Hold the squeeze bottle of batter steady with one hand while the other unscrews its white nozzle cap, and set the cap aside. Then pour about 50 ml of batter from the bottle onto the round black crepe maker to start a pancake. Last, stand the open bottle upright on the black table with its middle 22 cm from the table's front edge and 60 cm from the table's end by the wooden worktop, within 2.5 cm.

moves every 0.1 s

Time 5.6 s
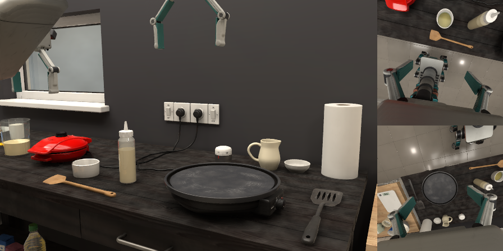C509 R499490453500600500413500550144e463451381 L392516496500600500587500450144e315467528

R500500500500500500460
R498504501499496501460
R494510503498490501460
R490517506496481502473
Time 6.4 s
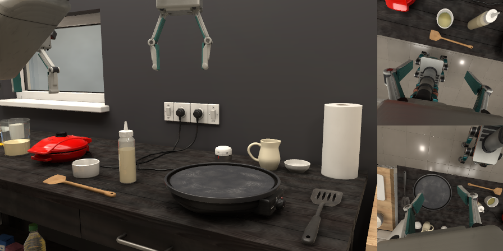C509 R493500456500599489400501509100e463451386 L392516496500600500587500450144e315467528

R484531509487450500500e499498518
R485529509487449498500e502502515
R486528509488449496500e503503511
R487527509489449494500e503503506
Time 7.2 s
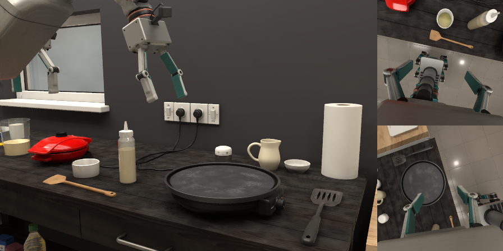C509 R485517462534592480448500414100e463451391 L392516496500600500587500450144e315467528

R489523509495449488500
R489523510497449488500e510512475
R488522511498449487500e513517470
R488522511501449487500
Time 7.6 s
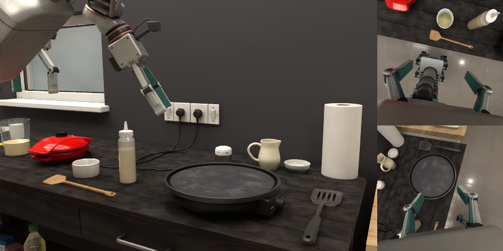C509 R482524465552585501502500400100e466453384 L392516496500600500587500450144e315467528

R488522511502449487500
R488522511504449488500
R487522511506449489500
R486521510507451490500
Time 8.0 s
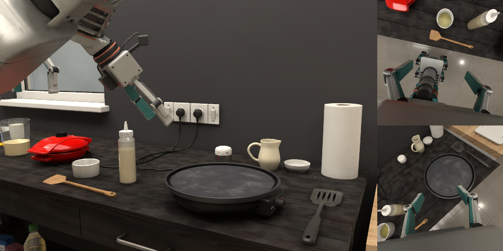C509 R479531468553578534554500416100e472465370 L392516496500600500587500450144e315467528

R487519509508455492500e524590443
R487517509508459493500e522607450
R488515509508465495500e518620464
R489513508507469496500
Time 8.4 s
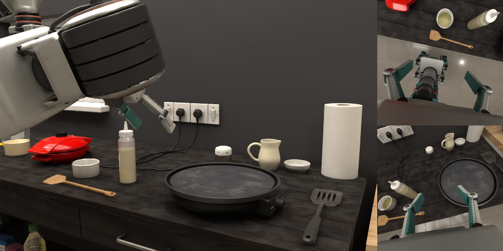C509 R475536471537570561585501447100e479495353 L392516496500600500587500450144e315467528

R490512508507472496500e501621490
R491512507506474497500e492603493
R490515506508469497500e480594491
R489518506509463498500e473586489
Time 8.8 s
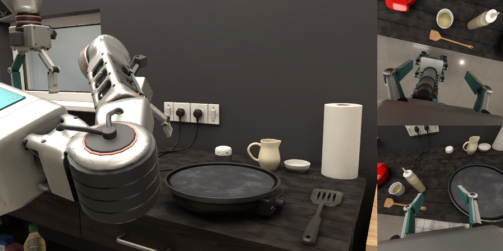C509 R471540473517564575597500477100e478530350 L392516496500600500587500450144e315467528

R486522507512457499500
R485525509515455500500
R479532516520464501500
R473542525525478503500
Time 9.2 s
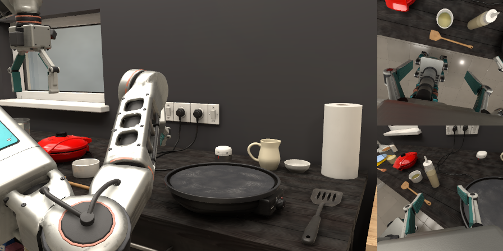C509 R466549477482551584598501521100e469552348 L392516496500600500587500450144e315467528

R469545535526490505500
R470542542523497505500
R474530545517500504500
R479521544511501502500
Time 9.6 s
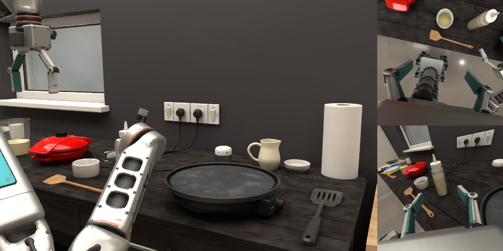C509 R457561489475529592596500526100e455574353 L392516496500600500587500450144e315467528

R484512538
R489507531e499515528
R493503521501500500500e501509521
hold
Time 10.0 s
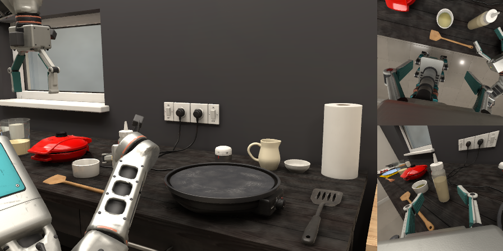C509 R454564499475526593597500526100e454580361 L392517496500600500587500450144e315467528

hold
hold
hold
R498501507
R496503514
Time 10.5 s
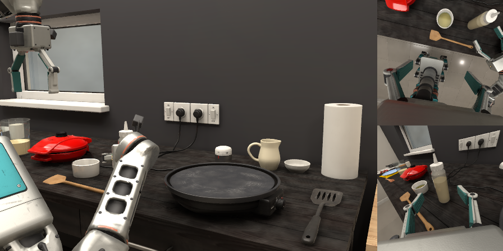C509 R454564500475526593597500526100e454581363 L392516496500600500587500450144e315467528

R494505524
R493506531
R492506535
R491506536
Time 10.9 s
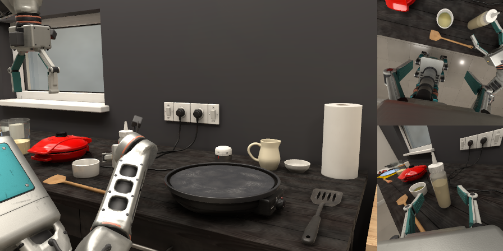C509 R452566508475526593597500526100e455583371 L392516496500600500587500450144e315467528

R491506534
R492505530
R494504524
R495503518
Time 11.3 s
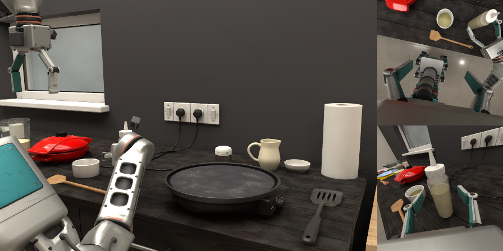C509 R449567518475526593597500526100e455585381 L392516496500600500587500450144e315467528

R497502512
hold
hold
hold
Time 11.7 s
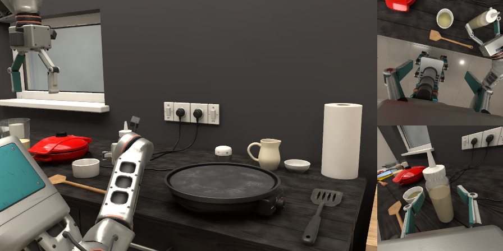C509 R448568521475526593597500526100e455585384 L392516496500600500587500450144e315467528

hold
R500500500500500500460
R500500500500500500460
R500500500500500500460
hold
R500500500500500500460
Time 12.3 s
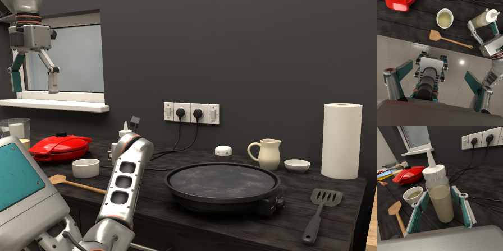C509 R448568521475526593597500526060e455585384 L392516496500600500587500450144e315467528

R500500500500500500460
R500501500500500500460
R500501500500500500490
R500501500500500500490
R500501500500500500490
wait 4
R500491500
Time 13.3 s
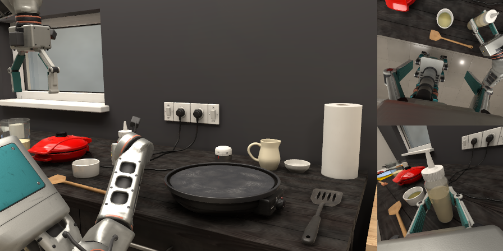C509 R448568521475526593597500526048e455585384 L392516496500600500587500450144e315467528

R500481500
R500471500
R500469499
R500476499
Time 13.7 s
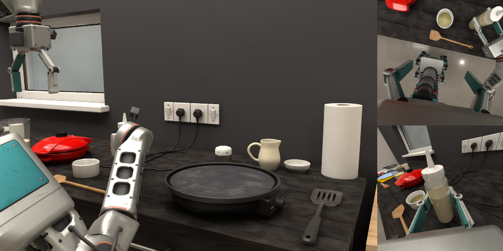C509 R448560521475526593597500526048e457583385 L392516496500600500587500450144e315467528

hold
hold
hold
hold
hold
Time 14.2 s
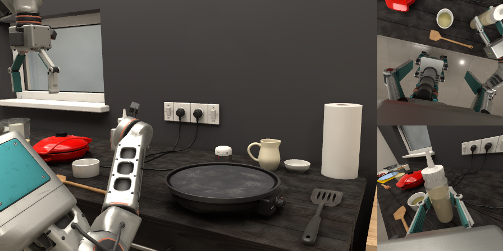C509 R449558521475526593597500526048e459582386 L392516496500600500587500450144e315467528

R493494500 L501500503500500500460
R485489499 L501500506500501500460
R471485499500496500500e499500510 L502500510500502500460
R459485498500491500500e501499513 L503500514500503500460
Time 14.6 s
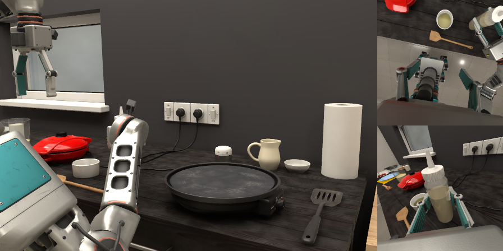C509 R445555521474526593596500526048e459582387 L392516497500600500586500449105e315467528

R444488497500482500500e504496517 L505501518500505500480
R433492496500474500500e506494521 L506502522500506500500
R425496495500468500500e506493526 L507503524500507500500
R423500495500466500500 L506503524500508500500
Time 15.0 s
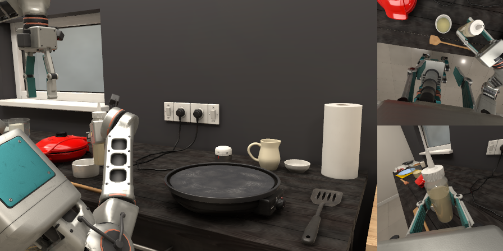C509 R426553520454526585588500548048e460581393 L394517503500600500583500444085e315468529

R427502495500468500500 L506504523500508500500
R434503495500472500500 L506504522500507500500
R443503495500479500500 L506505521501507500500
R453503496500486500500 L505506520501506499500
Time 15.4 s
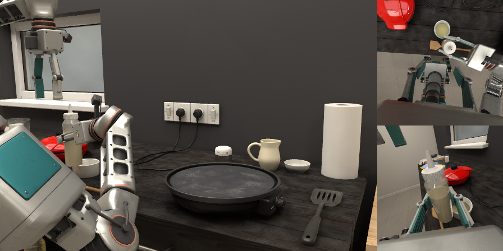C509 R404553519430526567569500572048e460579403 L396518511500600499578500438085e315468529

R468502497 L505506520501506499500
R482501499 L505506519500505499500
L504504514
L502503508
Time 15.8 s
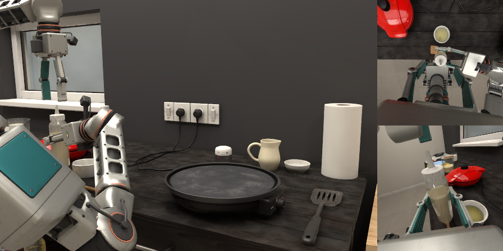C509 R396554518426526562564500577048e459580406 L397520516500600500574500433085e315470530

hold
hold
L500500500
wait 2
L500505499
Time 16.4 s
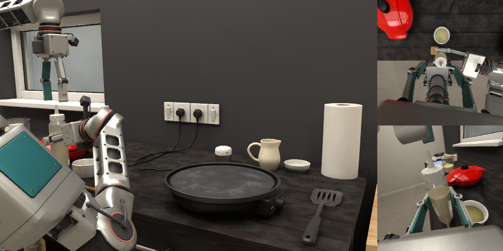C509 R396554518426526562564500577048e458580407 L398520517500600500574500433085e315470530

L501512500
L501520500
L501525501
L501526500
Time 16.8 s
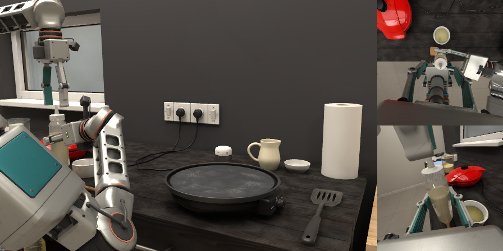C509 R396554518426526562564500577048e458580406 L398525517500600500574500433085e315472531

L501524500
L501520500
L500516500
L500510500
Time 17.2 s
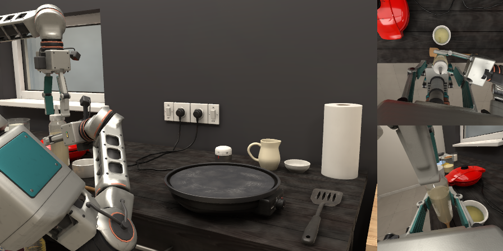C509 R396554518426526562564500577048e459580407 L398532517500600500574500433085e316476534

L500506500
hold
hold
hold
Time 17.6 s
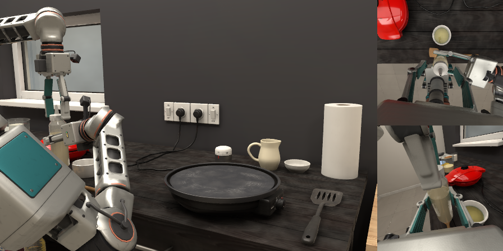C509 R396554518426526562564500577048e459580407 L398534517500600500574500433085e316477534

hold
L500500500500500500460
L500500500500500500460
L500500500500500500460
hold
L500500500500500500460
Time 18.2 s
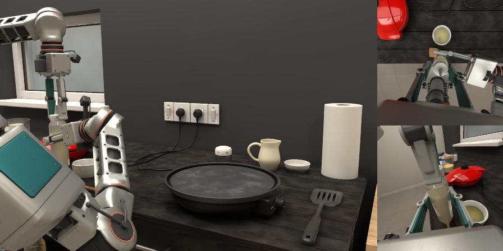C509 R396554518426526562564500577048e458580407 L398534517501600500574499433045e316477534

L500500500500500500460
L500500500500500501460
L499500500500500501490
L499500500500500500490
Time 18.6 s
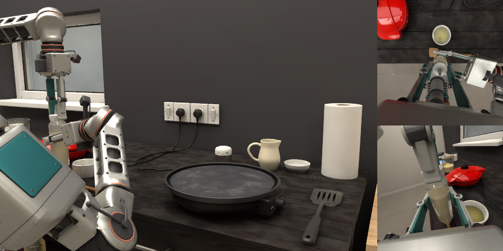C509 R396554518426526562564500577048e459580407 L398534517500600500574500433041e316477534

L499500500500500500490
hold
hold
hold
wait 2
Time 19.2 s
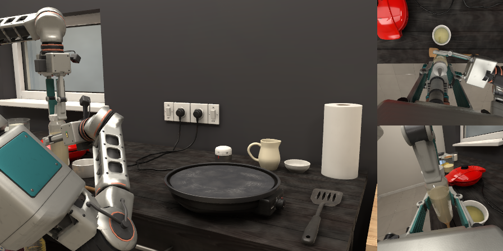C509 R396554518426526562564500577048e459580407 L398534517501600500574499433041e316477534

L500500500500485501500
L500500500500469501500e502505501
L500499500500449501500
L499500500500436500500
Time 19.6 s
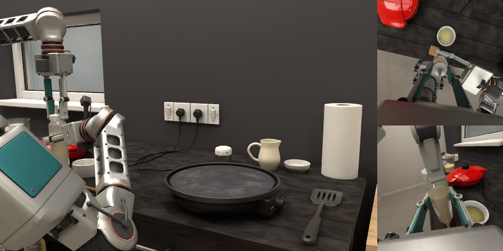C509 R396554518425526561563500577048e459580407 L398533517500600500592500460041e316478534

L499499500500428500500
L499500500500425500500e503511504
L500500500500424500500
L500500500500424500500
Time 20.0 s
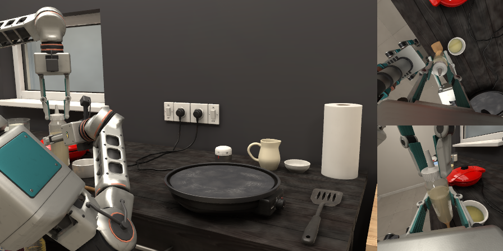C509 R396554518426526562564500577048e458580406 L398533517500600500592500539041e316481535

L500500500500424500500
R499499499 L500499500500424500500e503512503
L500499500500424500500
L501499500500423500500
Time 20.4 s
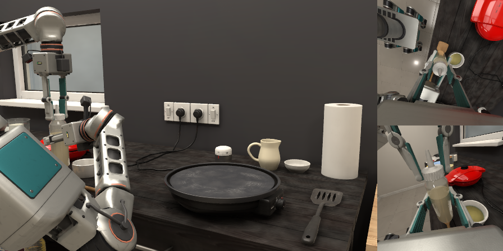C509 R396554518426526562564500577048e458580407 L398533517500600499535500594041e317485536

L501499501500423500500
Re499500500 L501499501501424500500e506514502
L501500501501424500500
L501500501501424500500
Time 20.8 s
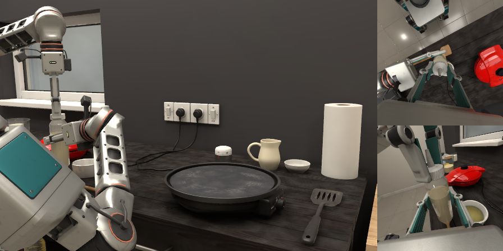C509 R396554519426526562564501577048e458580407 L398533517500600500455500589041e319489537

L501500502500423500500
L501500502501423500500e506517501
L501500502501423500500
L501500502501424500500e504509500
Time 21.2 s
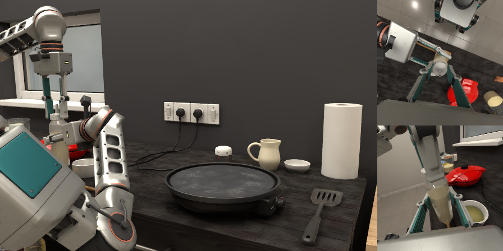C509 R396554519426526562564501577048e458580407 L398533516500600499404500527041e320494538

L500500502500424500500e502502500
L500499502501424501500
L500499502501423501500e501500499
L500500503501423501500e501498499
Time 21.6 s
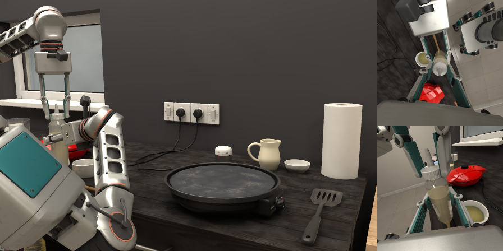C509 R396554519426526562564501577048e458580407 L398533517500600499415500447041e321495537

L500500503501424501500
L499500502501425500500e499496500
L499499502501432500500e498495500
L500499502500442500500
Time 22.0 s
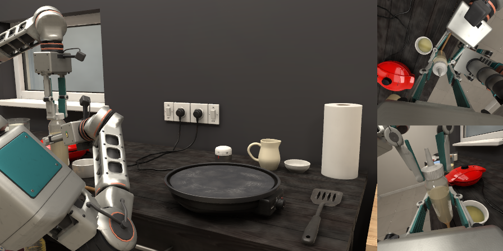C509 R396554519426527562564500577048e458580407 L398533517501600500477500403041e321495537

L499499501500461501500
L499500501500478501500
hold
hold
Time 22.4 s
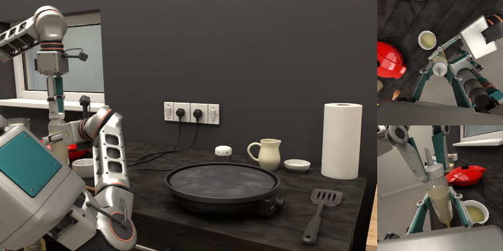C509 R396554518426527562564500577048e458580407 L398533517500600499503499400041e321495537

hold
hold
L500500501501500500519
hold
hold
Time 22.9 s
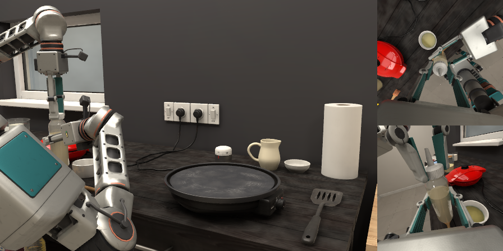C509 R396554518426526562564500577048e458580407 L398533517501600500504500400051e321495538

hold
L500500500
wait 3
L500500500500502500500
L500500500500513500500
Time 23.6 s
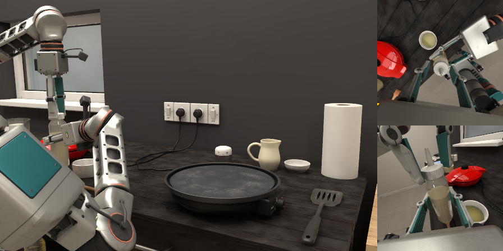C509 R396554518426526562564500577048e458580406 L398533517500600500503500400060e321495537

L500500500500525500500
L500500500500540500500
L499500500500551500500
L499500500500558500500
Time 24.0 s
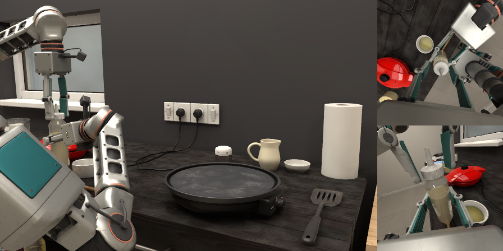C509 R396554518426526562564500577048e458580406 L398533517500600500468500405060e320493537

L500500500500560500500
L500499500500555500500
L500500500500547500500
L500499500500532500500
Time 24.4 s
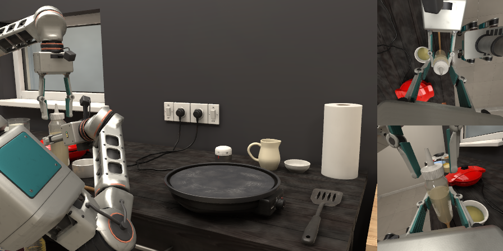C509 R396554518426526562564500577048e458580406 L398533517500600500420500440060e319488537

hold
hold
hold
hold
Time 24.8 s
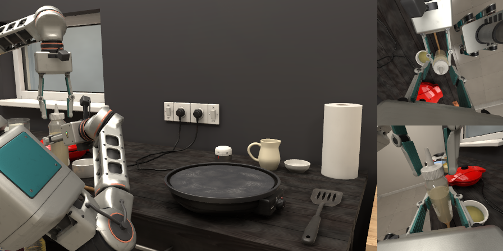C509 R396554518426526562564500577048e458580406 L398533517500600500412500453060e318487537

hold
L500500500500500500460
L500500500500500500460
L500500500500500500460
L500500500500500500460
L500500500500500500460
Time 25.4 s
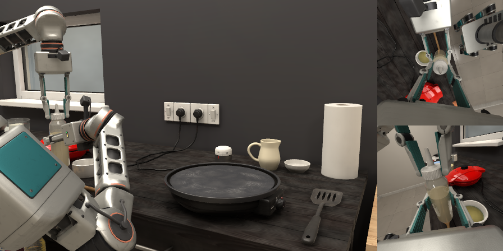C509 R396554518426526562564500577048e458580406 L398533517500600500412500453041e318487537

hold
hold
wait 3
L501500500500488500500
L501500500500475500500
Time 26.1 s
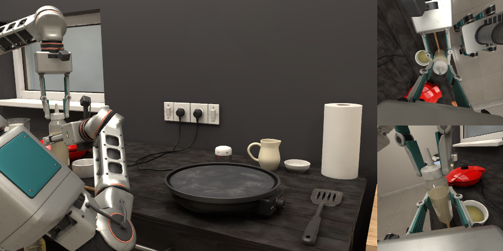C509 R396554518426526562564500577048e458580406 L398533517500600500414500449041e318487537

L501500500501459500500
Re500500501 L500500501501448500500e504513502
L500499501500441499500
L500498501500439499500
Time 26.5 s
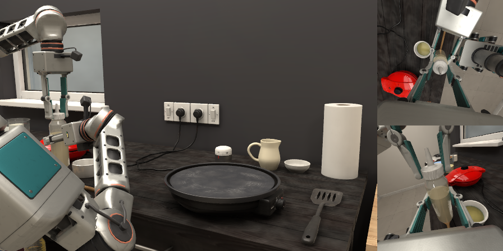C509 R396554518426526562564500577048e458580406 L398532517500600500452500412041e320490537

L501497501500444500500
L501496501501452500500
L501497501501467500500
hold
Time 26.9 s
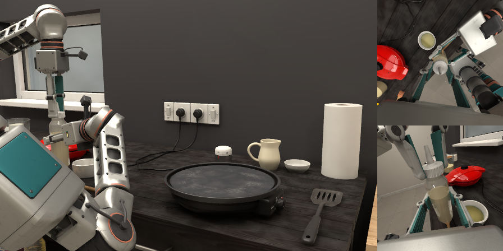C509 R396554518426526562564501577048e458580407 L398532517500600500499500400041e321493537

hold
hold
hold
hold
L501490501
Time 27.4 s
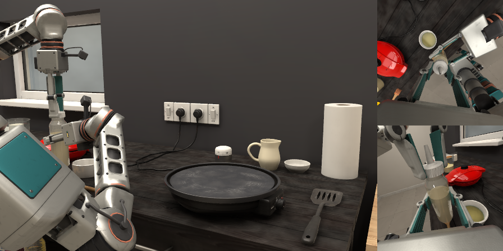C509 R396554518426526562564501577048e458580407 L398531517500600500503500400041e321493537

L500480501
L497468502500502499500
L489465503500506500500
R502499499 L473483508500512500500
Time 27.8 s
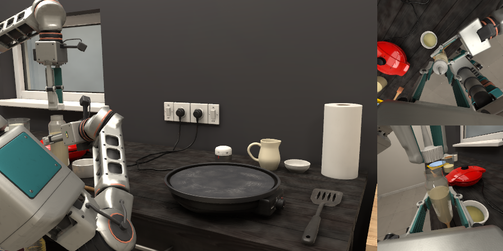C509 R396554518426526562564500577048e458580407 L397524518500600500501500400041e320487536

R507498497 L458508514500518500500
R520493489 L447533518500525500500
R535488481 L444547519499529501500
R548482472 L448556516499532501500
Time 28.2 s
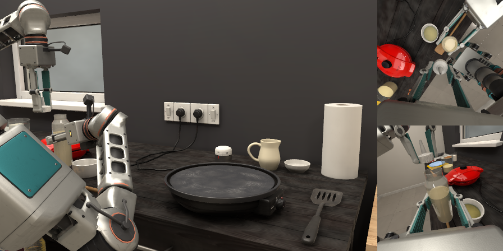C509 R401553516426526562564500577048e461579403 L383530523501600501478501403041e306492544

R557479467e522482466 L454562513500533501500e452543524
R559479466 L462568512500533501500
R556479468 L469573510500532501500
R545483474 L478573507500529501500
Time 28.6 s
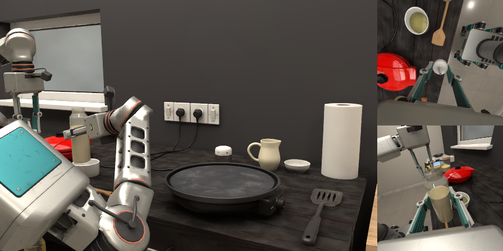C509 R418546505426526562564500576048e467573392 L370550527501600500445501416041e292505551

R531488482 L486571503500525501500
R516493490 L492565501500518500500
R507497496 L496558501500512500500
L498549500
